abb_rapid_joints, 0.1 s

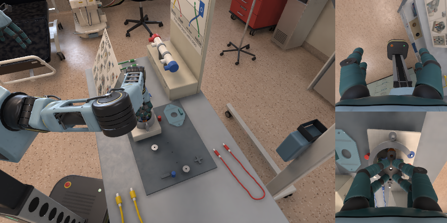R joints 28 113 -46 119 -79 67 69, 329 -460 123, 0 0 -100, -56 83 0, 3, tips 19 -9 130, 19 10 130, -19 10 130, -19 -12 130. L joints 105 35 -72 94 -75 115 -26, 446 138 356, 0 0 -100, 0 -100 0, 112, tips 19 66 131, 19 -66 131, -19 -66 131, -19 66 131. Torso joints 736. Base. Camera -233 -677 848, 62 10 -78, 16 -99 0
T_ROB_R: MoveAbsJ [27.6,112.6,-45.8,119.3,-79.4,66.6,69.0], vmax, fine, tool0;
T_ROB_R: g_MoveTo 2.9;
T_ROB_R: Set_thumb [19.3,-9.4,129.7];
T_ROB_R: Set_index [18.6,9.8,129.5];
T_ROB_R: Set_middle [-18.6,10.1,129.9];
T_ROB_R: Set_ring [-18.6,-11.6,129.5];
T_ROB_L: MoveAbsJ [104.9,35.3,-72.5,94.1,-74.8,114.6,-26.0], vmax, fine, tool0;
T_ROB_L: g_MoveTo 111.7;
T_ROB_L: Set_thumb [18.6,66.1,131.0];
T_ROB_L: Set_index [18.6,-66.1,131.0];
T_ROB_L: Set_middle [-18.6,-66.1,131.0];
T_ROB_L: Set_ring [-18.6,66.1,131.0];
Set_torso [736.4];
Set_base [0.0,0.0,0.0];

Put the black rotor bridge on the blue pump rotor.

T_ROB_R: MoveAbsJ [27.0,112.1,-46.3,119.1,-80.3,65.8,69.3], vmax, fine, tool0;
T_ROB_R: g_MoveTo 0.0;
T_ROB_R: Set_thumb [18.3,-3.3,126.9];
T_ROB_R: Set_index [18.6,0.8,125.5];
T_ROB_R: Set_middle [-18.6,0.1,125.8];
T_ROB_R: Set_ring [-18.6,-2.6,125.5];
